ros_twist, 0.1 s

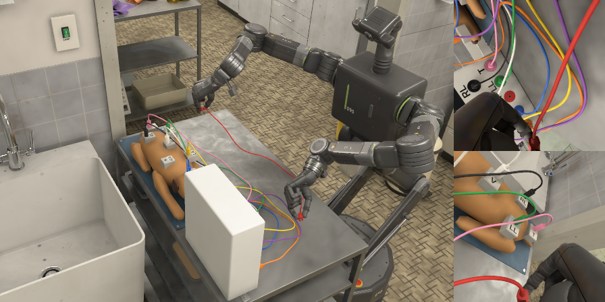R 517 -399 159, -15 -28 -95, 93 -37 -3, 1, tips 14 36 124, 16 58 126, 7 45 63, -10 43 56, -22 42 51. L 546 198 94, 48 80 -37, -73 60 33, 0, tips 15 -37 124, 16 -59 125, 6 -45 63, -10 -43 55, -22 -42 51. Base. Camera 1389 915 1141, -48 -64 -60, -81 58 4

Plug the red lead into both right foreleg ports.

right_twist: {linear: {x: 0.195, y: 0.097, z: 0.068}, angular: {x: 0.59, y: -0.21, z: -0.08}}
right_gripper: {position: 0.000}
right_thumb: {thumb_x: 0.000, thumb_y: 0.000, thumb_z: 0.000}
right_index: {index_x: 0.000, index_y: 0.000, index_z: 0.000}
right_middle: {middle_x: 0.000, middle_y: 0.000, middle_z: 0.000}
right_ring: {ring_x: 0.000, ring_y: 0.000, ring_z: 0.000}
right_little: {little_x: 0.000, little_y: 0.000, little_z: 0.000}
left_twist: {linear: {x: 0.144, y: -0.104, z: 0.036}, angular: {x: 0.30, y: 0.18, z: -0.55}}
left_gripper: {position: 0.001}
left_thumb: {thumb_x: 0.000, thumb_y: 0.000, thumb_z: 0.000}
left_index: {index_x: 0.000, index_y: 0.000, index_z: 0.000}
left_middle: {middle_x: 0.000, middle_y: 0.000, middle_z: 0.000}
left_ring: {ring_x: 0.000, ring_y: 0.000, ring_z: 0.000}
left_little: {little_x: 0.000, little_y: 0.000, little_z: 0.000}
cmd_vel: {linear: {x: 0.000, y: 0.000}, angular: {z: 0.00}}
